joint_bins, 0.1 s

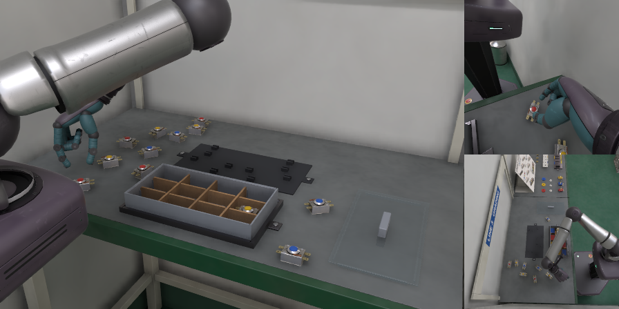R joints 35 73 70 99 -34 78 -77, 373 116 66, -26 -22 -94, -63 78 0, 17, tips 15 24 125, 15 70 126, 6 43 74, -10 40 66, -22 39 60. Torso joints 690. Camera -325 -510 501, 84 33 -43, 37 -93 0

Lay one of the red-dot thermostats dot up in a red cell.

128 130 125 129 126 125 127 46 128 128 128 128 128 128 128 128 128 128 128 128 128 128 128 128
